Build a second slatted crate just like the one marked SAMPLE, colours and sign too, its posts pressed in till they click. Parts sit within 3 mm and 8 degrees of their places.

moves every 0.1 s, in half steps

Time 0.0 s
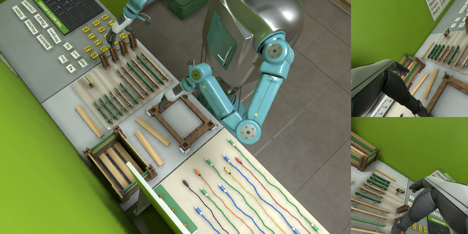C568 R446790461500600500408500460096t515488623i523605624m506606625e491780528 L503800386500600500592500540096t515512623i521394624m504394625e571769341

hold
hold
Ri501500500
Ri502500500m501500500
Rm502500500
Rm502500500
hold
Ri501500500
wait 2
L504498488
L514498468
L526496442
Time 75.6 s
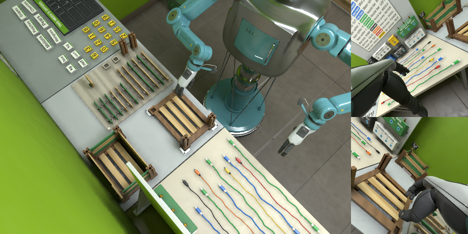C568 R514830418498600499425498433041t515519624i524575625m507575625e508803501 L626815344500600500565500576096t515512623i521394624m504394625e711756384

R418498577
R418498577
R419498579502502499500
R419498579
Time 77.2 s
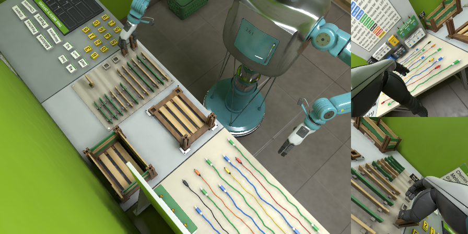C568 R444831485500600500424499435041t515519624i524575625m507575625e504764558 L626815344500600500565500576096t515512623i521394624m504394625e711756384

R439512558
R460514538
R479510520502500499500
hold
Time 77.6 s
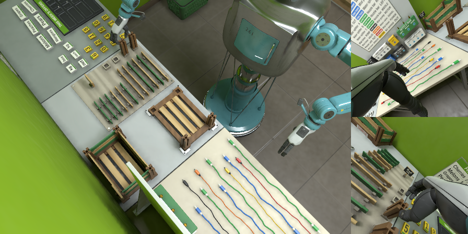C568 R434833494500600500424500435041t515519624i524575625m507575625e504766557 L626815344500600500565500576096t515512623i521394624m504394625e711756384

R498500501
hold
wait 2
R500510500
R500520500
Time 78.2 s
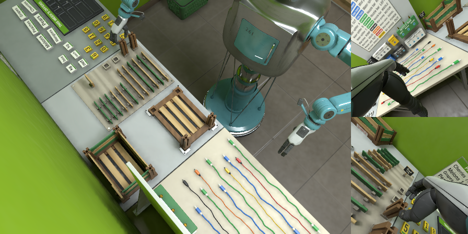C568 R434834494500600500424500435041t515519624i524575625m507575625e503766557 L626815344500600500565500576096t515512623i521394624m504394625e711756384

R500532500
R500536500498500501500
R501534502
R501524502
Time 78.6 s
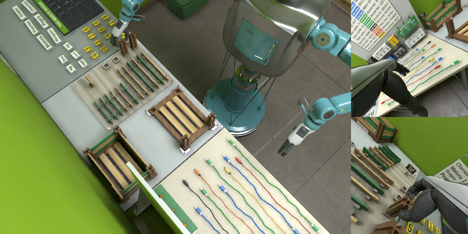C568 R434841494500600500424500435041t515519624i524575625m507575625e503770556 L626815344500600500565500576096t515512623i521394624m504394625e711756384

R500514500
hold
hold
Rt500503500i500498500m500497500
Rt500505500i500496500m500495500
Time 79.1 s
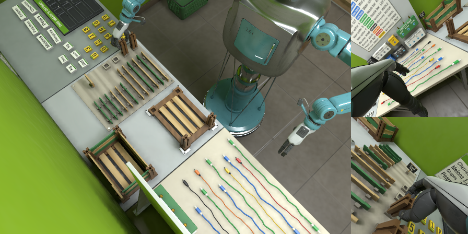C568 R434842494500600500424500435040t515519624i524574625m507574625e503771556 L626815344500600500565500576096t515512623i521394624m504394625e711756384

Rt500505500i500496500m500495500
Rt500504500i500496500m500495500
Rt500504500i500496500m500495500
Rt500504500i500496500m500495500
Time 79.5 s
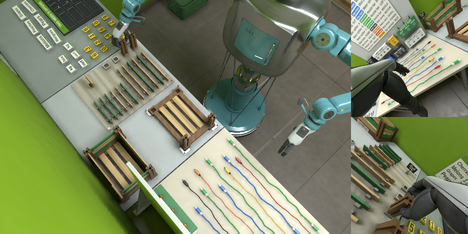C568 R434842494500600500424500435029t515525624i524569625m507568626e503771556 L626815344500600500565500576096t515512623i521394624m504394625e711756384

Rt500504500i500496500m500497500
Rt500499500i500496500m500500499
Rt500504499i500499500m500497499
Rt501511497i499497499m500494498
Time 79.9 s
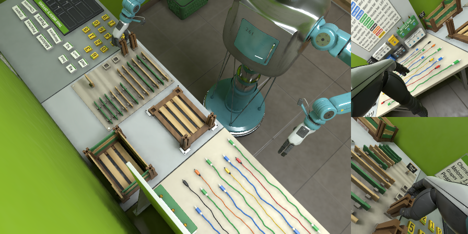C568 R434842494500600500424499435027t515524625i524566625m507567625e503771556 L626815344500600500565500576096t515512623i521394624m504394625e711756384

Rt502519495i499494498m499491497
Rt502519495i499492498m499491497
Rt501518495i499492498m499490497
hold
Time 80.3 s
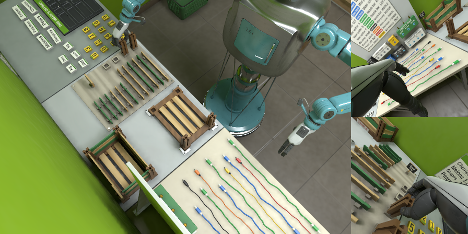C568 R434842494500600500424499435024t515527624i524566625m506566626e503771556 L626815344500600500565500576096t515512623i521394624m504394625e711756384

hold
R500484500
R502468496
R510454478
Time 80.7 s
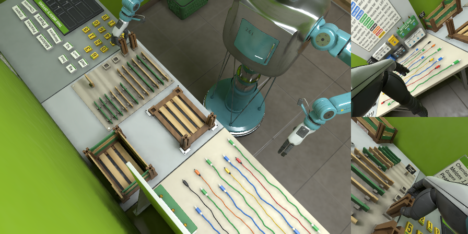C568 R435838494500600500424499435024t515527624i524566625m506565626e503769556 L626815344500600500565500576096t515512623i521394624m504394625e711756384

R520452455
R532460432
R539474414
R542482407
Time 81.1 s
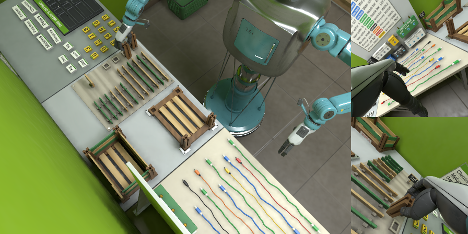C568 R442831478500600500424500435023t515527624i524566625m506565626e502771554 L626815344500600500565500576096t515512623i521394624m504394625e711756384

R543486404
R545490403e484542446
R545492403
R545494403
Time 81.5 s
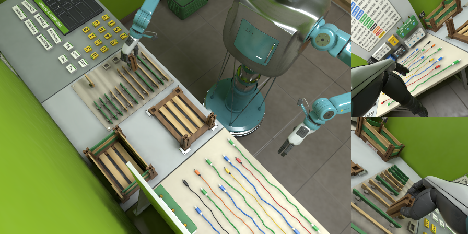C568 R451828458500600500424500435023t515527624i524566625m506565626e499780543 L626815344500600500565500576096t515512623i521394624m504394625e711756384

R546498405
R544500406
R543500404
R545502403
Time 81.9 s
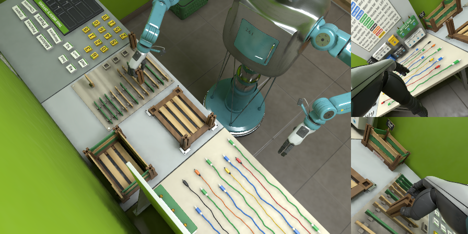C568 R461828438500600500424500435023t515527624i524566625m506565626e498788526 L626815344500600500565500576096t515512623i521394624m504394625e711756384

R545504403
R544508406
R544512406
R544518406e518510413
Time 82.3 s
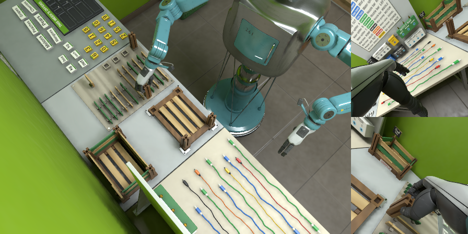C568 R470831417500600500424500435023t515527624i524566625m506565626e500793507 L626815344500600500565500576096t515512623i521394624m504394625e711756384

R541522413t500517495
R529524436
R518526464
R507518484
